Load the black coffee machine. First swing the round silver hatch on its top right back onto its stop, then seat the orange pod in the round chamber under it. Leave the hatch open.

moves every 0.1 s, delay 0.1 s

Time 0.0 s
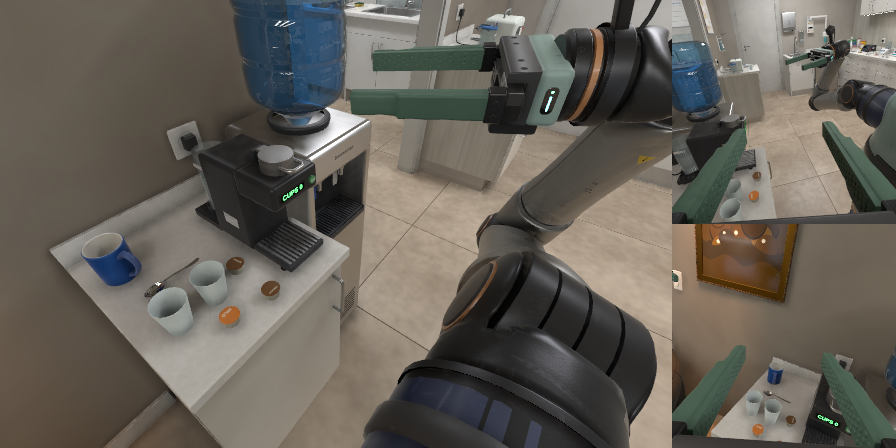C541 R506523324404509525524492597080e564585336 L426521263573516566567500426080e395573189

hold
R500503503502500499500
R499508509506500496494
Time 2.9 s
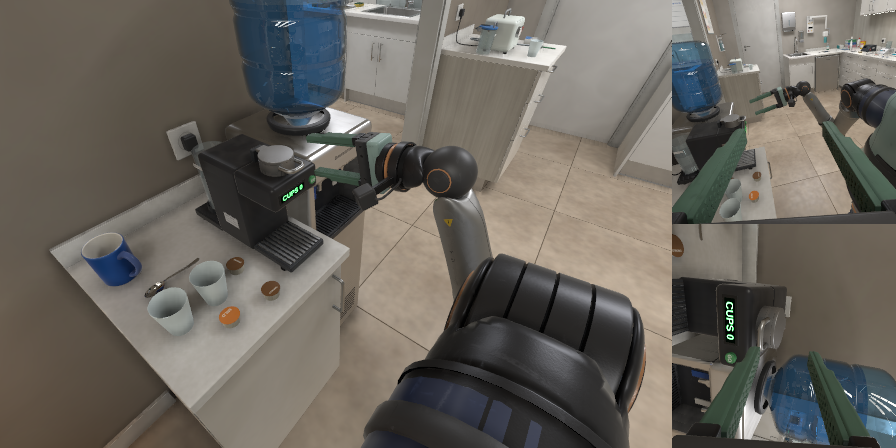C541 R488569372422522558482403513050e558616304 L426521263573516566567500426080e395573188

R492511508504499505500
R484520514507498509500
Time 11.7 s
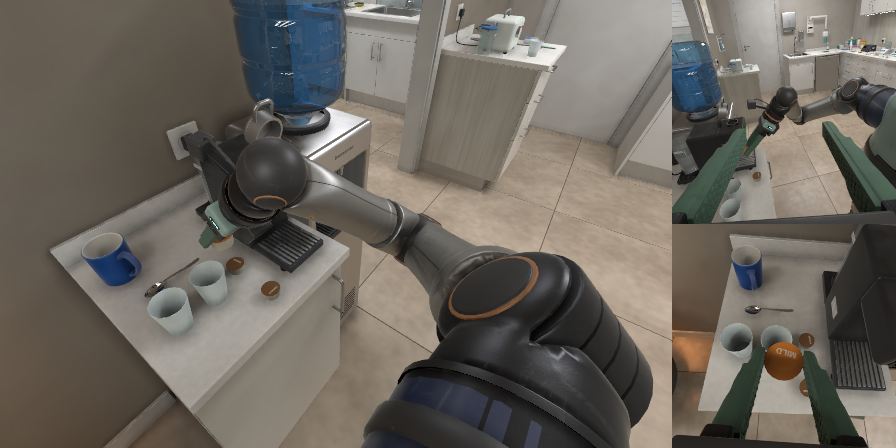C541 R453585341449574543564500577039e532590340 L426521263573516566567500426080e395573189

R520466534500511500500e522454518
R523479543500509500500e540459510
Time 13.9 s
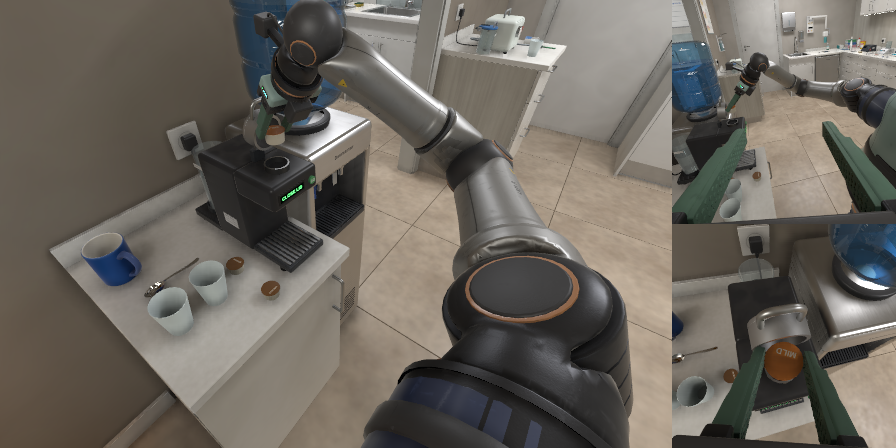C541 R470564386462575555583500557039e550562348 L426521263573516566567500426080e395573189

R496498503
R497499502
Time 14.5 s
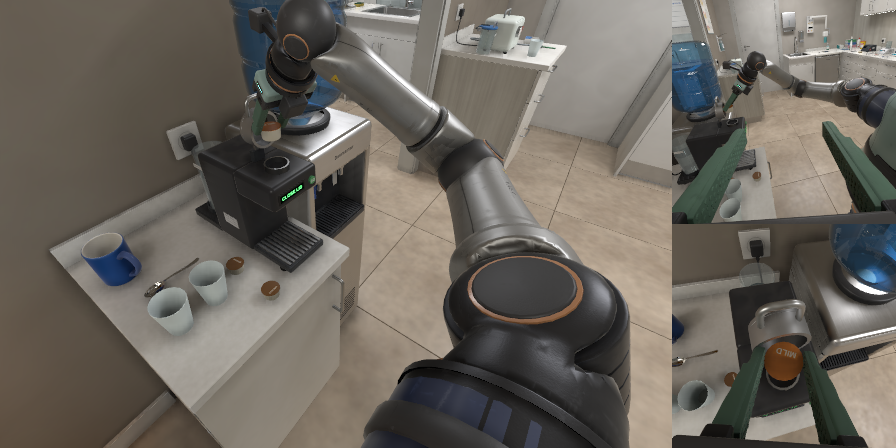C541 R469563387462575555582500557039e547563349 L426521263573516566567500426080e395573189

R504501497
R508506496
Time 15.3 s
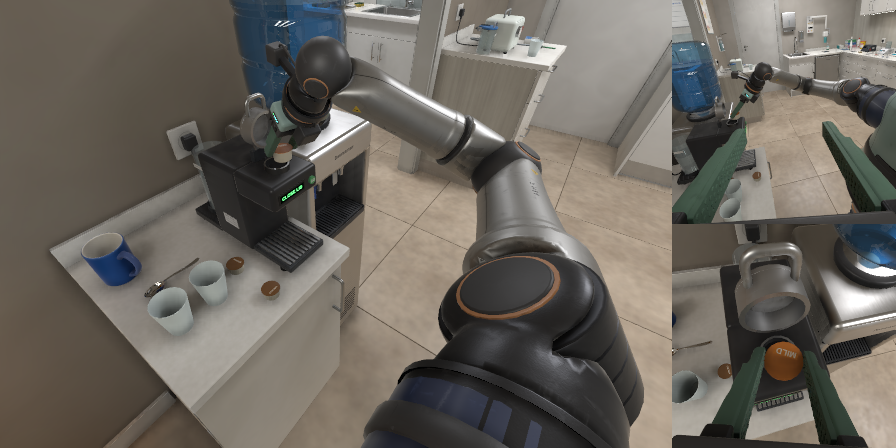C541 R473574386462574555583500556039e558562346 L426521263573516566567500426080e395573189

R500502500
hold
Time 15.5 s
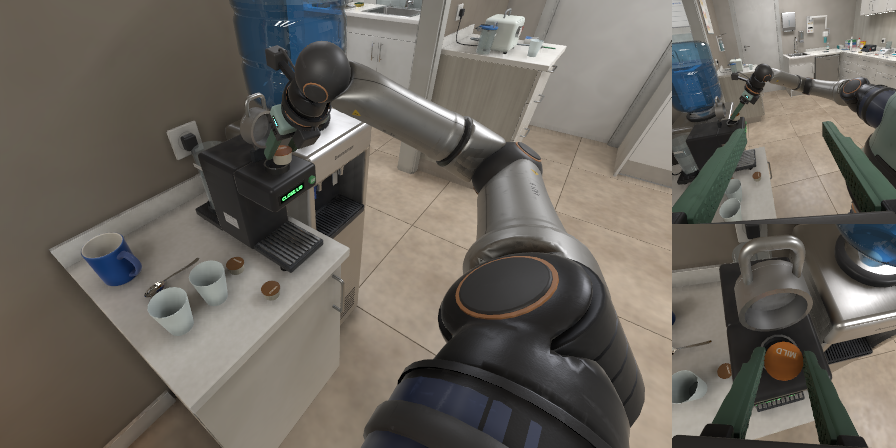C541 R473574386462574555582500557039e559562346 L426521263573516566567500426080e395573189

hold
R495502504
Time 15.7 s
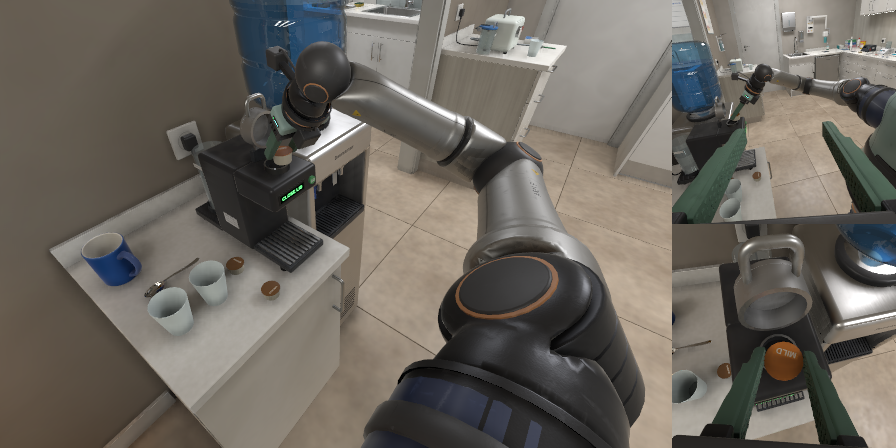C541 R473575386462574555583500557039e559562346 L426521263573516566567500426080e395573189

R491505508
R491509507
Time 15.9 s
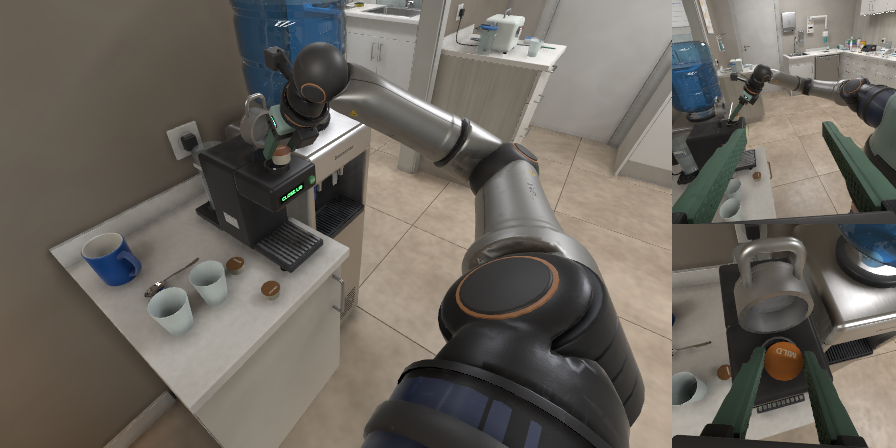C541 R472575387462574555583500556039e558563346 L426521263573516566567500426080e395573189

R494510505
R497510502
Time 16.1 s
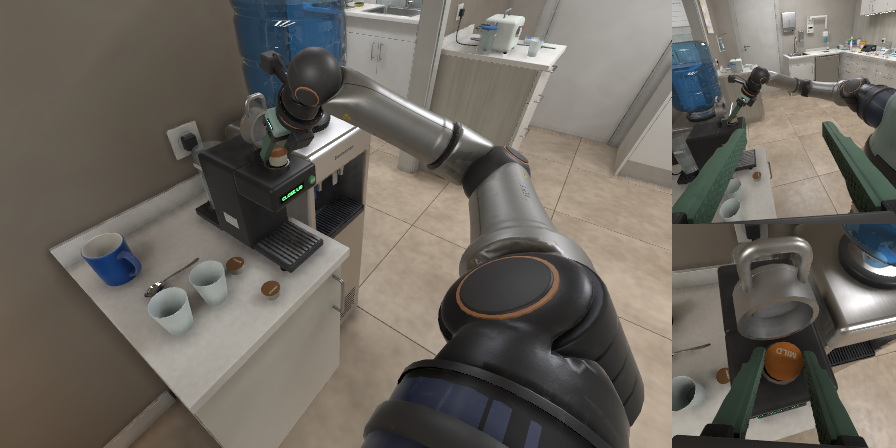C541 R470577388462574555583500556039e556564346 L426521263573516566567500426080e395573188

R499508500
R500505500
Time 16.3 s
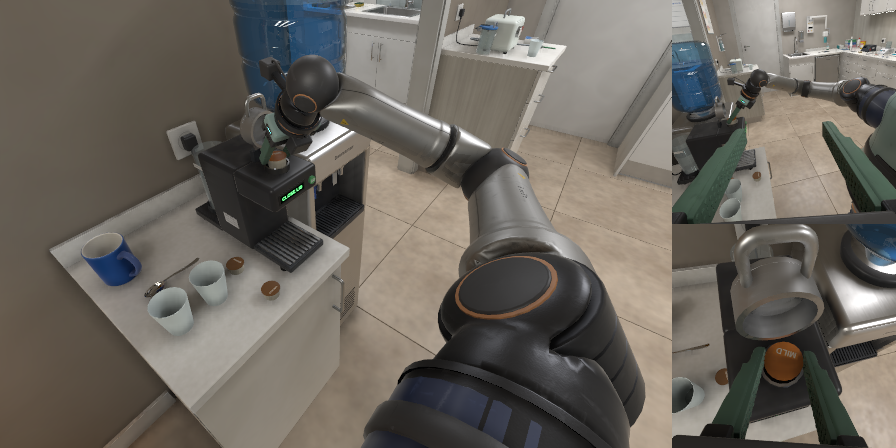C541 R469579388462574555583500556039e556565346 L426521263573516566567500426080e395573189

hold
hold
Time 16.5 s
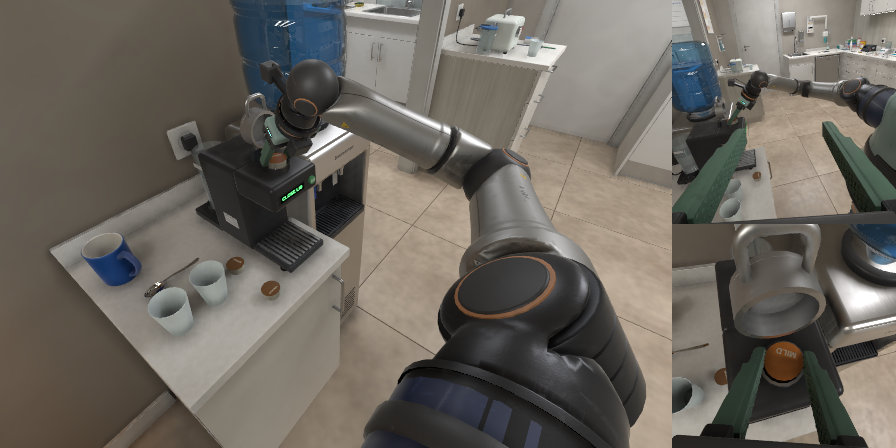C541 R469580389462574555583500556039e556565346 L426521263573516566567500426080e395573189

R500500500500500500511
hold
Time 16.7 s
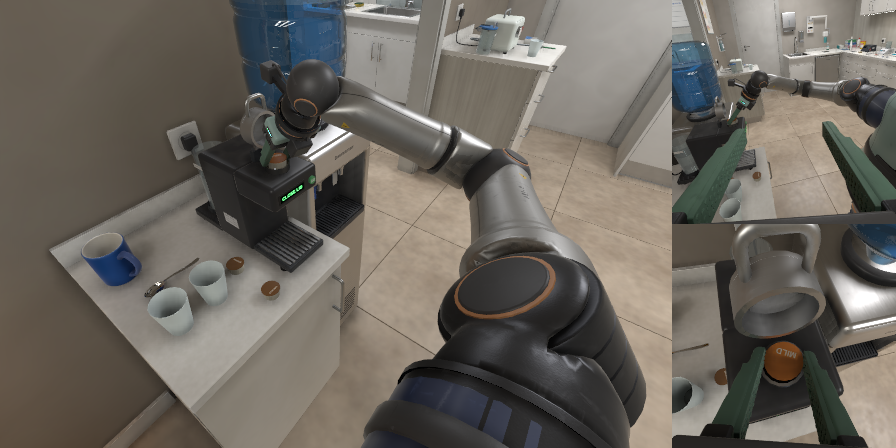C541 R469580389462574555583500556040e556565346 L426521263573516566567500426080e395573189

hold
hold
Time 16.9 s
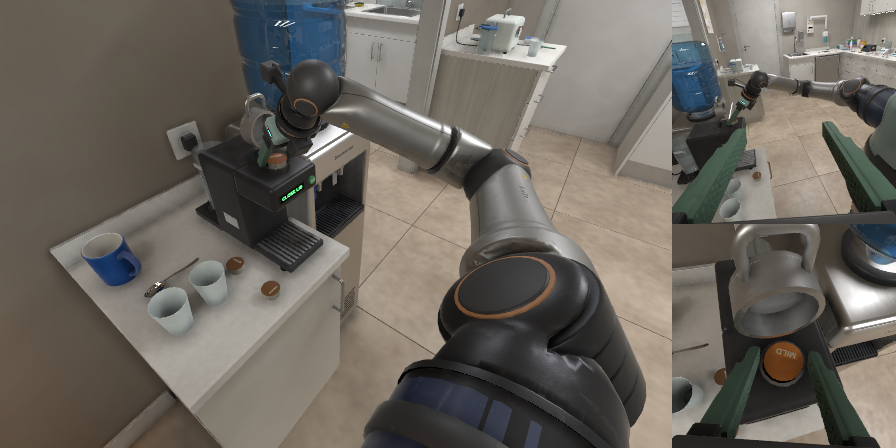C541 R469580389462574555583500556050e556565346 L426521263573516566567500426080e395573189

R500499499
R504493493
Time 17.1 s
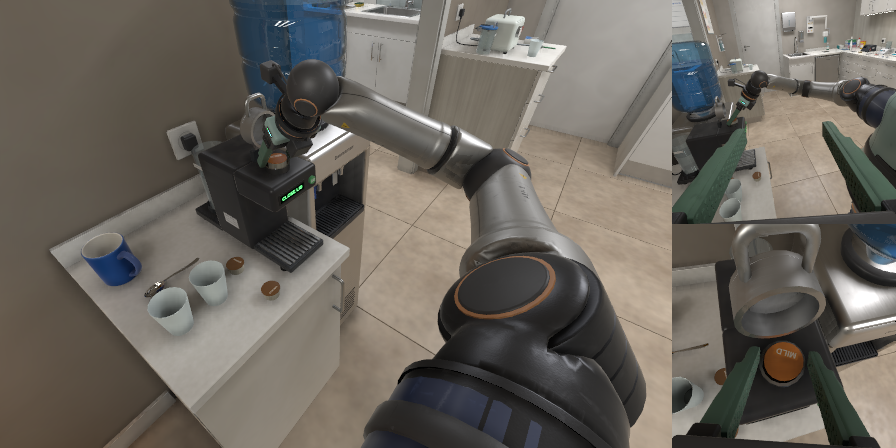C541 R469580389462574555583500556050e556565346 L426521263573516566567500426080e395573189

R509487486500500500513
R516483477
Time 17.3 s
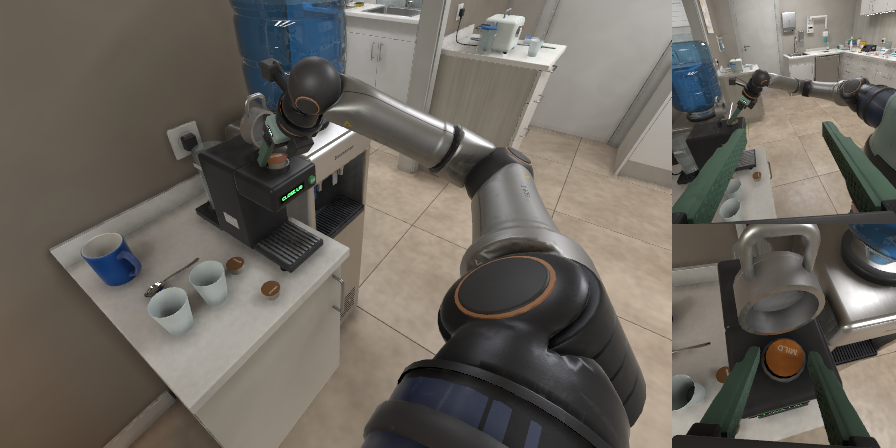C541 R471578386462574555582500557051e557564346 L426521263573516566567500426080e395573188

R521481470500500500519
R523482467
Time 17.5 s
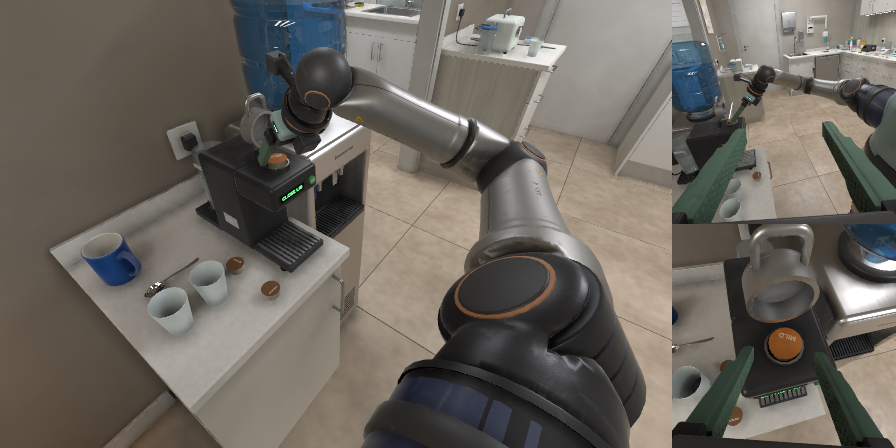C541 R474574381462574555583500556068e560562345 L426521263573516566567500426080e395573188

R521484468500500499508
R516488475
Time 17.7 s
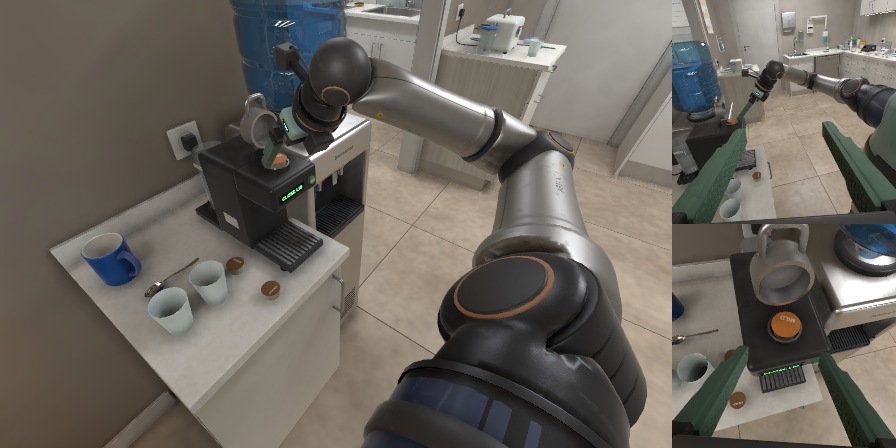C541 R479570374462574556583500556079e565557343 L426521263573516566567500426080e395573189

R510492485499500500500
R505497493
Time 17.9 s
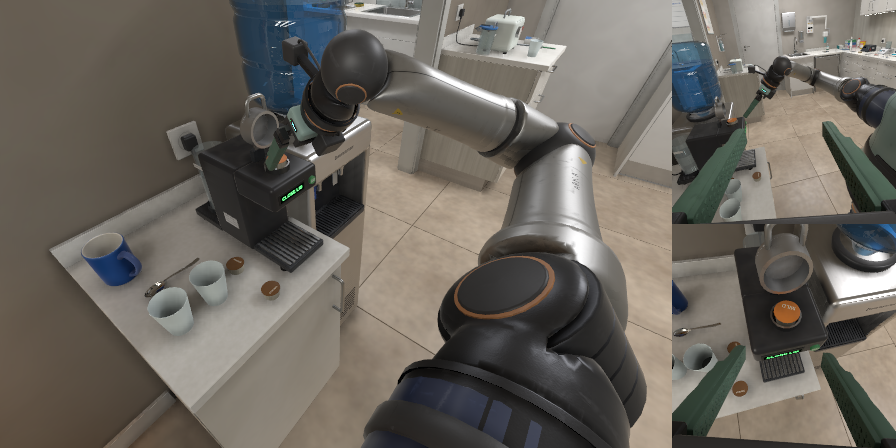C541 R482568369463574556583499556080e569553342 L426521263573516566567500426080e395573189

R502499497
hold
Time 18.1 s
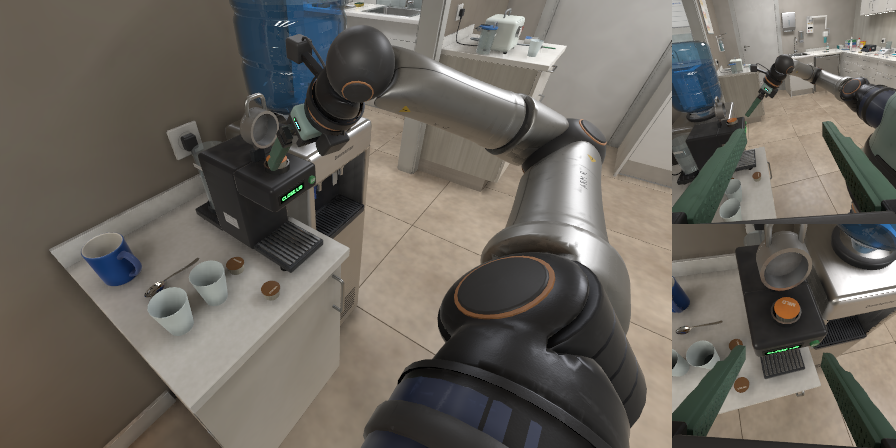C541 R483568368462574555583500556080e571552341 L426521263573516566567500426080e395573189

hold
hold
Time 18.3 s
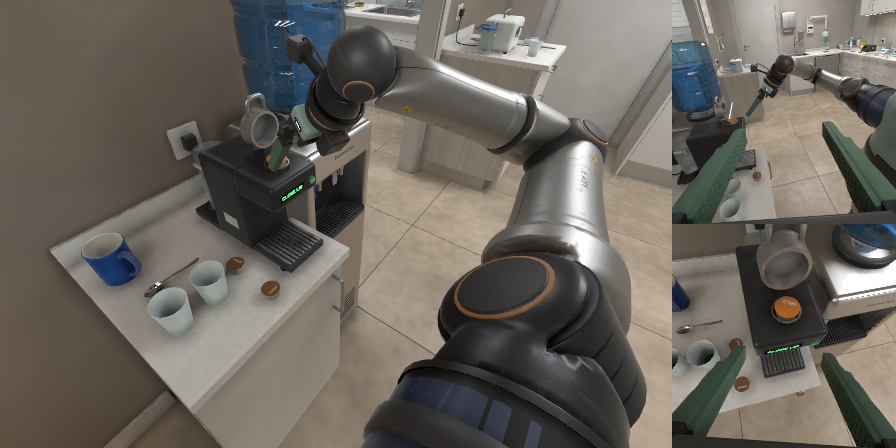C541 R483568368462574555583500556080e571551341 L426521263573516566567500426080e395573189

hold
hold
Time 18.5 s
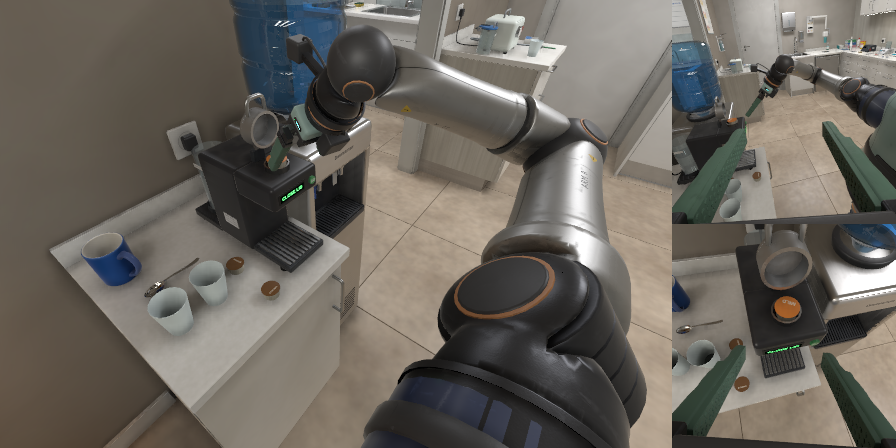C541 R483568368462574555583500556080e571551341 L426521263573516566567500426080e395573189

hold
hold
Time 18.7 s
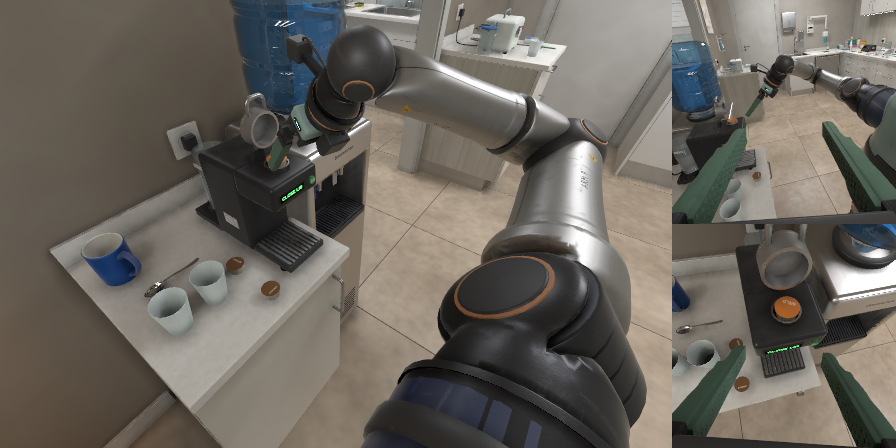C541 R483568368462574555583500556080e571551341 L426521263573516566567500426080e395573189

hold
hold
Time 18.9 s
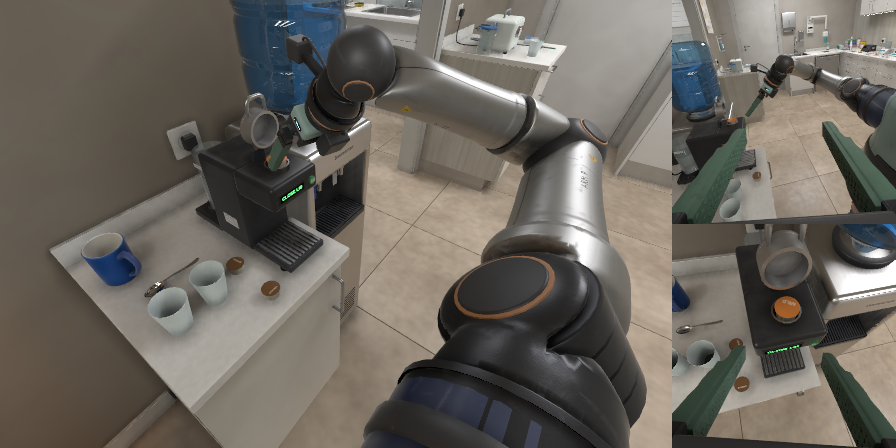C541 R483568368462574555583500556080e571551341 L426521263573516566567500426080e395573189

hold
hold
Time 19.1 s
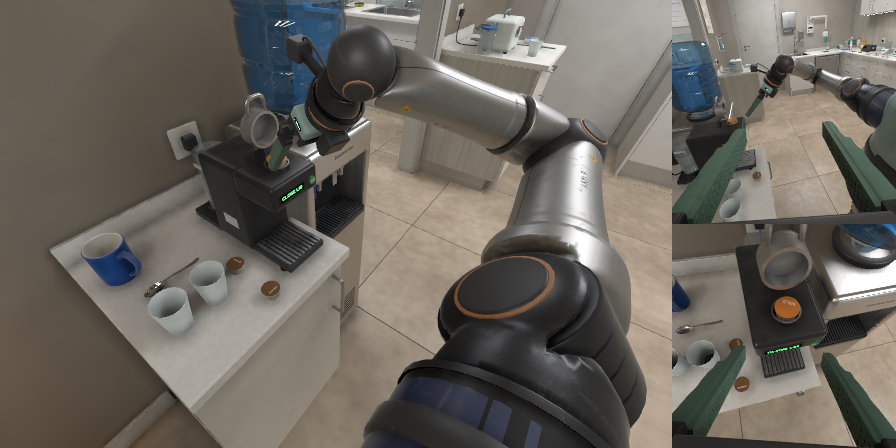C541 R483568368462574555583500556080e571551341 L426521263573516566567500426080e395573189

hold
hold
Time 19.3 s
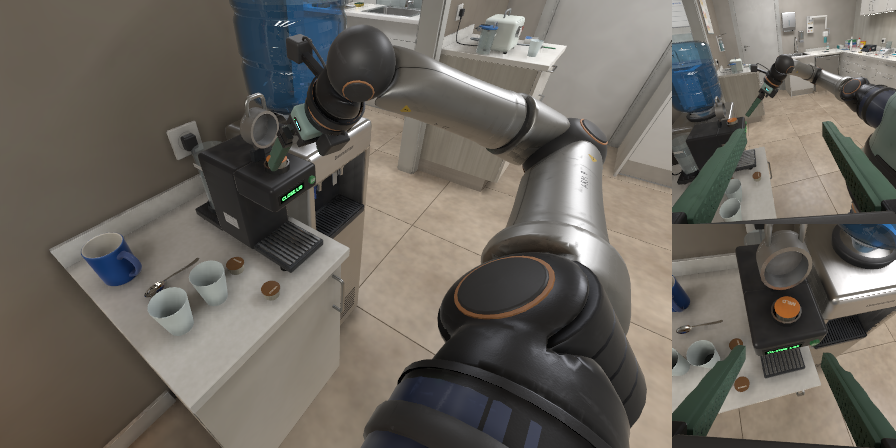C541 R483568368462574555583500556080e571551341 L426521263573516566567500426080e395573189

hold
hold
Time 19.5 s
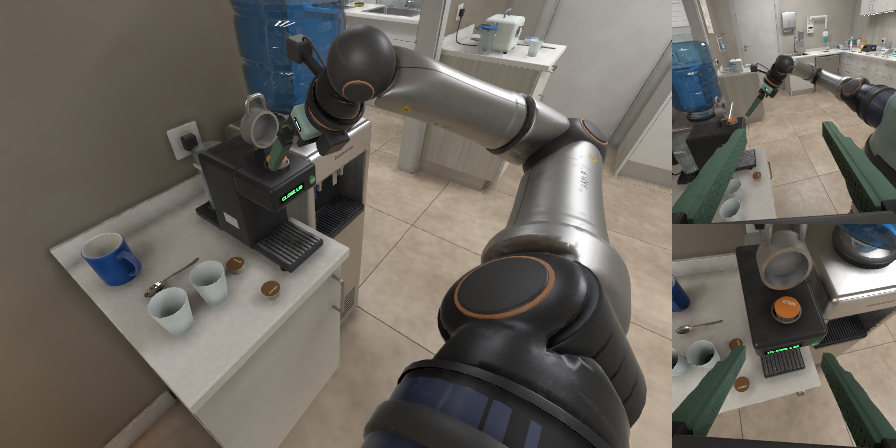C541 R483568368462574555583500556080e571551341 L426521263573516566567500426080e395573189

done
